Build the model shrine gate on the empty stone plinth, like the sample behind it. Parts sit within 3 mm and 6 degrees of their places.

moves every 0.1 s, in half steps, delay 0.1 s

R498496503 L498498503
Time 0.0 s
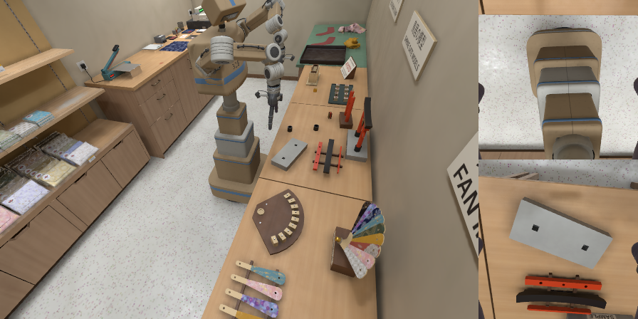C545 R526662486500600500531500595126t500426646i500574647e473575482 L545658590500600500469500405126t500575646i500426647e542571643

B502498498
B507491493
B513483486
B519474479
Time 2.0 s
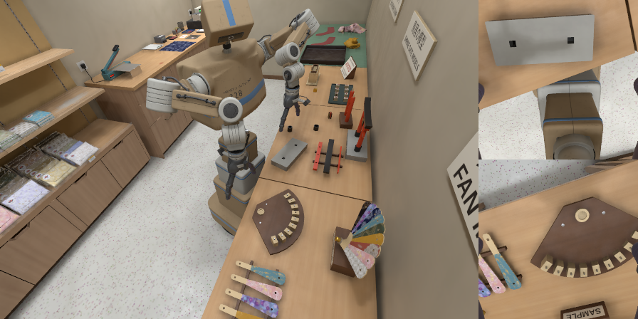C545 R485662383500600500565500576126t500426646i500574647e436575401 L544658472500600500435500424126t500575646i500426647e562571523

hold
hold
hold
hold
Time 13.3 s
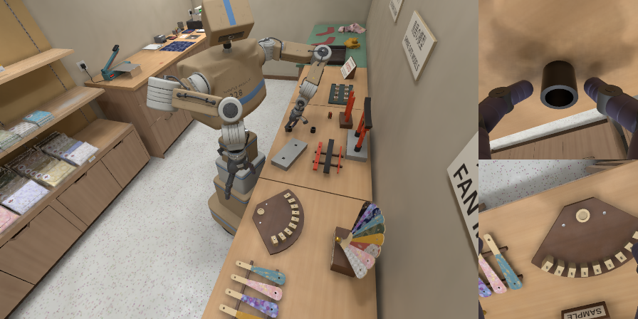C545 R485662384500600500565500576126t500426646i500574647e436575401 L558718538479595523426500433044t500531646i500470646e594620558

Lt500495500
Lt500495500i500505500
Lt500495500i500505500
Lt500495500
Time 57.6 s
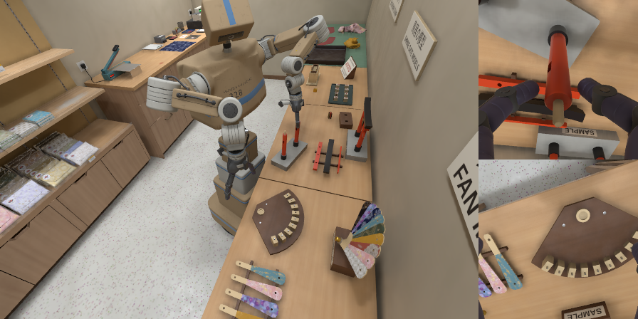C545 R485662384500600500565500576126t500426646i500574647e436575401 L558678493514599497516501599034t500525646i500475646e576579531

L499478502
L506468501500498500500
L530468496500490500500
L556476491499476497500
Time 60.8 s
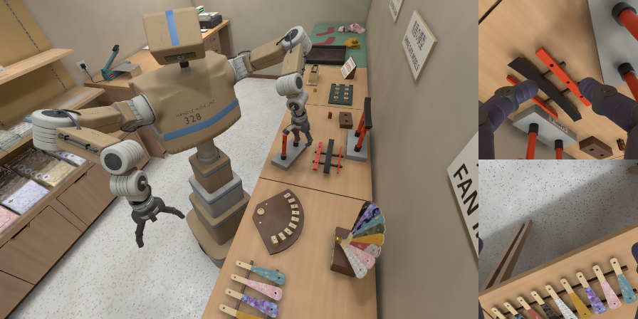C545 R417662338500600500578500563126t500426646i500574647e375575366 L552669443520597513445500583035t500526646i500475647e546576485

B501452480
B501461484
B501471488
B501481492
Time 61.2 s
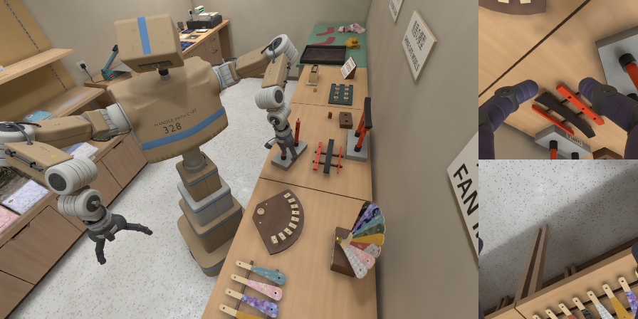C545 R395662327500600500581500559126t500426646i500574647e352575356 L536669425521597512449500586035t500526646i500475647e531576464

B501492496
B505498492
B513499481
B522496468
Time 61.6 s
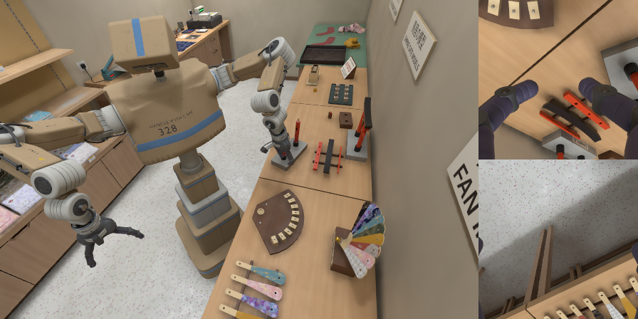C545 R389661325500600500583500556126t500426646i500574647e346575354 L532669418521597511452501588035t500526646i500475647e527576458

B530494457
B534493451
B535493450
B532494454
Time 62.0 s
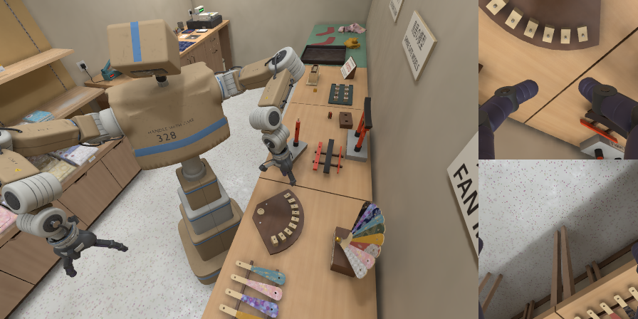C545 R378662317500600500589500546126t500426646i500574647e338575351 L530669393522597509462500593035t500526646i500475647e530577433

B526495462
B518497473
B509498486
hold
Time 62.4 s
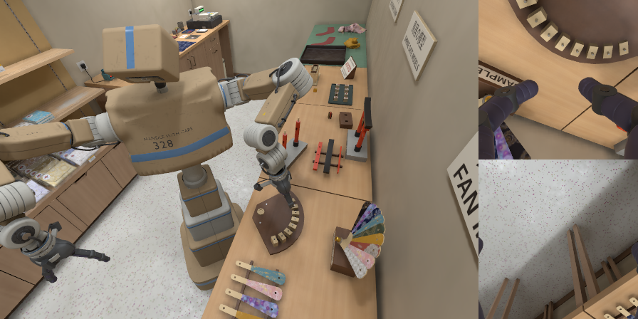C545 R365662311500600500593500536126t500426646i500574647e329575350 L526669370523597506473500596035t500526646i500475647e530576409

hold
hold
hold
hold
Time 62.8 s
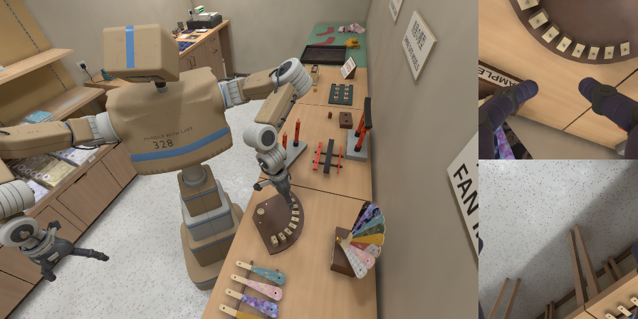C545 R365661312500600500594500535126t500426646i500574647e329575350 L525669369523597506474500596035t500526646i500475647e530576408

hold
hold
L505502524
L511510545
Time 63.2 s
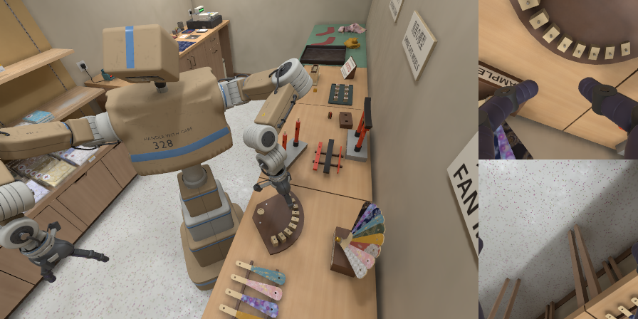C545 R365662311500600500594500535126t500426646i500574647e329575350 L525669369523597506474500596035t500526646i500475647e530576408

L516518572
L523526596
L526530612
L527530617e553516565
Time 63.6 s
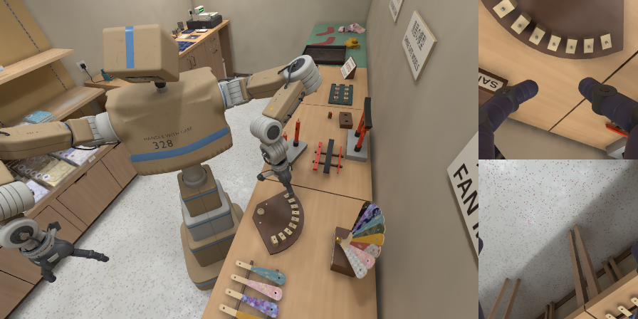C545 R365662311500600500594500535126t500426646i500574647e329575350 L529674386523597506474501596035t500526646i500475647e539578416

L530530616502498501500e550518570
L535532615503492499500
L548534609502480497500
L561536599502468497500
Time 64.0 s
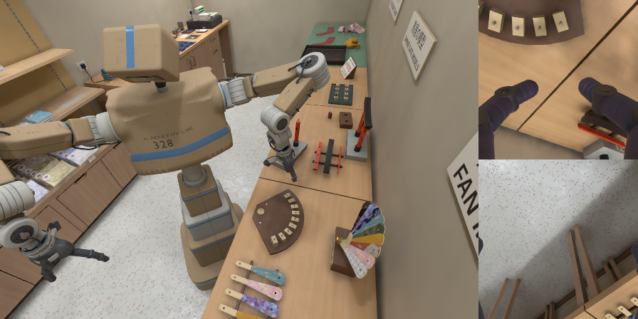C545 R365662311500600500594500535126t500426646i500574647e329575350 L537681411524597507470501595035t500526646i500475647e551583432

L575536587502458497500
L588536576503454495500
L598534559505454496500e513540570
L606534545506454494500e507538548
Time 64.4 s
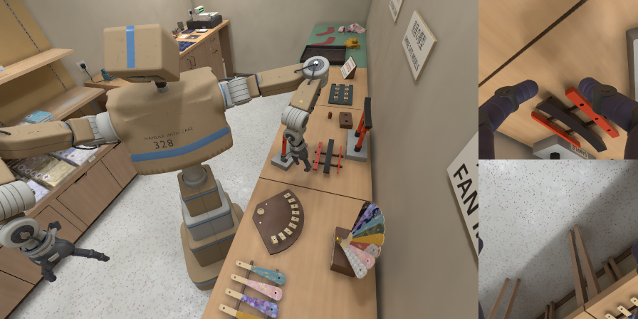C545 R365661311500600500594500535126t500426646i500574647e330575350 L554690428522596516442500582035t500526646i500475647e560594454

L614532531504454493500e505540524
L617530521504454493500e504534500
L619530518505454496500e504526470
L611530515505458496500e502524448
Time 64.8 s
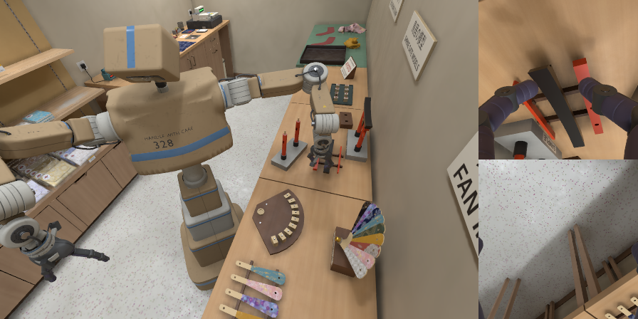C545 R365662311500600500594500535126t500426646i500574647e330575350 L579698435517595526418499557035t500526646i500475647e561602461

L599530513503468495500
L580526509500480496500
L555520504498490496500
L531514502e498526476
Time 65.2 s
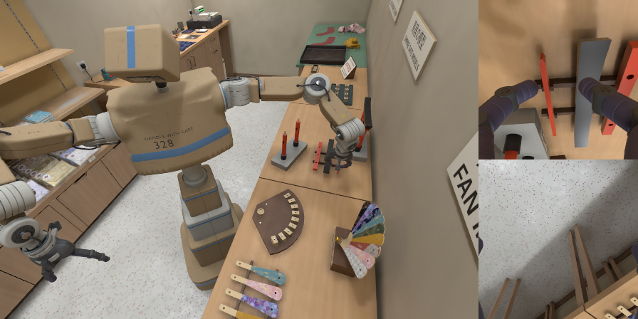C545 R365661311500600500594500535126t500426646i500574647e330575350 L598704439511594532407499537035t500526646i500475647e561608450

L513508501499500497500
hold
hold
L498496499
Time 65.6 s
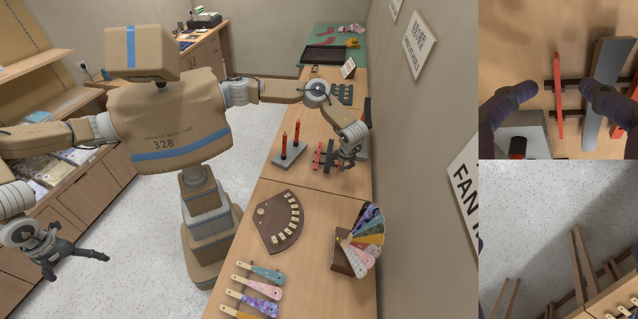C545 R365661311500600500594500535126t500426646i500574647e330575350 L601707439512594532407500537035t500526646i500475647e560611447

hold
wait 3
L495496501
L493494500
L494494499
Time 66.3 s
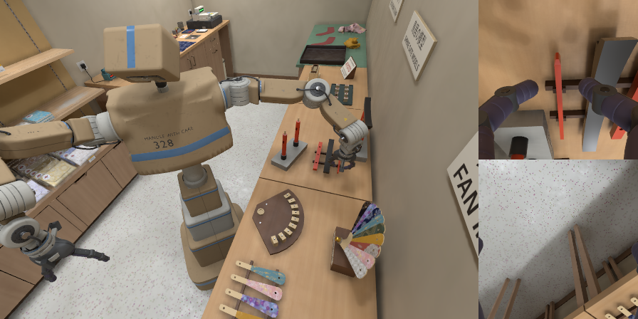C545 R365661311500600500594500535126t500426646i500574647e330575350 L601707439512594532407500537035t500526646i500475647e560611448

L496496500
hold
hold
L500510507t500495500i500506500
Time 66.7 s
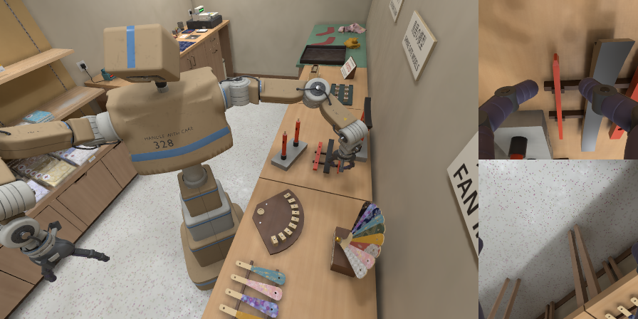C545 R365661311500600500594500535126t500426646i500574647e330575350 L601706438512594532407500537035t500526646i500475647e560611448

L505526512
L504536516t500495500i500506500
L504540516t500495500i500506500
L504532514t500495500i500506500
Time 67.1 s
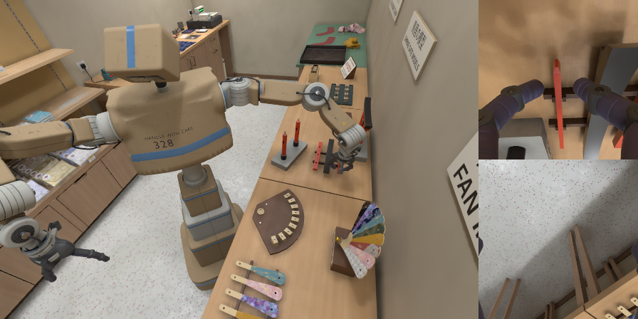C545 R365661311500600500594500535126t500426646i500574647e330575350 L602712440512594532407500537025t500521646i500480647e560614446

L501520510t500495500i500506500
L499508506t500495500i500506500e497518501
Lt500495500i500506500e497510501
Lt500495500i500506500
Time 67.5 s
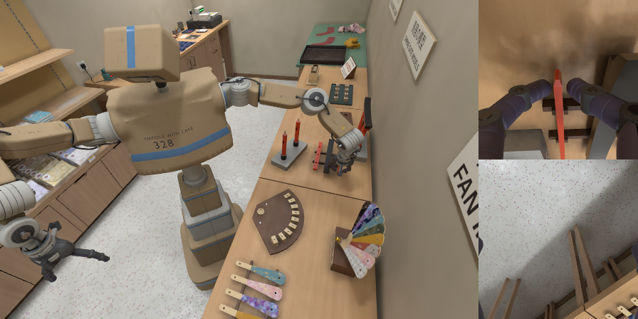C545 R365662311500600500594500535126t500426646i500574647e330575350 L603717442512594532407500537011t500515646i500487647e559619446

Lt500495500i500506500
Lt500495500i500506499
Lt500495498i500510496
Lt500484491i500525485
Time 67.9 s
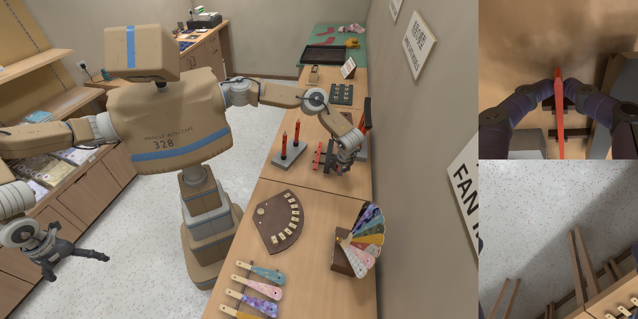C545 R365661311500600500594500535126t500426646i500574647e330575350 L603717442512594532407500537004t500511647i500491648e559619446

L496494502t500475484i500538473
L497482501t500473482i500539470
L497466501t500473483i500539471
L497446501t500474484
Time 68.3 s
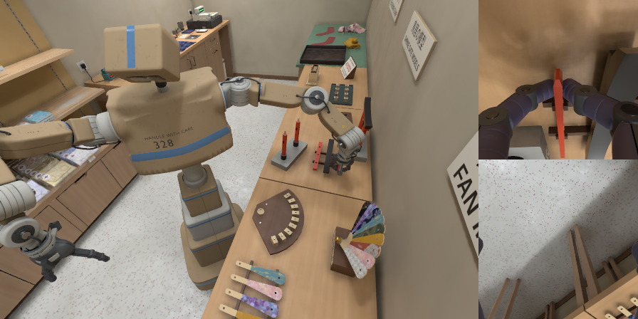C545 R365661311500600500594500535126t500426646i500574647e330575350 L603715442512594532407500537000t500509645i500492646e559618447

L496432502
L496428502
L496434502
L497452501
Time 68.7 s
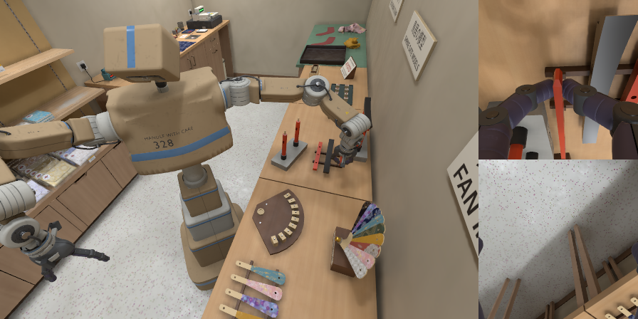C545 R365661311500600500594500535126t500426646i500574647e330575350 L603704442513594531407500537000t500509645i500492646e561611452

L497468501
L496482502
hold
hold
